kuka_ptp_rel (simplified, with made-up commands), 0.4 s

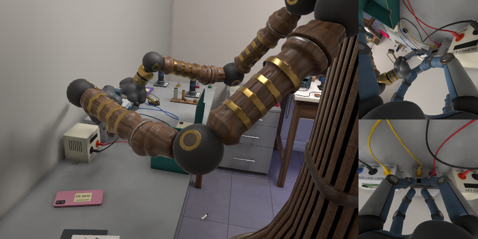R joints 48 36 -79 104 16 -83 -7, 764 -169 910, 53 -2 -85, 59 73 35, 29, tips 0 -24 179, 24 0 179, 0 25 179, -25 0 179. L joints 41 49 -76 83 98 -68 -80, 717 -10 993, -4 -84 -53, 26 51 -82, 17, tips 0 19 163, 146 0 157, 0 -18 163, -146 0 158. Torso joints 441. Base. Camera 334 1026 1465, 12 -90 -42, -99 -16 5

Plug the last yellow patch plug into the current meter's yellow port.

R: PTP_REL {A1 0.19, A2 -2.14, A3 -1.02, A4 -4.72, A5 -1.11, A6 4.04, A7 1.17}
R: GRIP(28.8)
L: PTP_REL {A1 -0.09, A2 0.03, A3 0.04, A4 -0.16, A5 0.05, A6 -0.01, A7 -0.07}
L: GRIP(17.9)
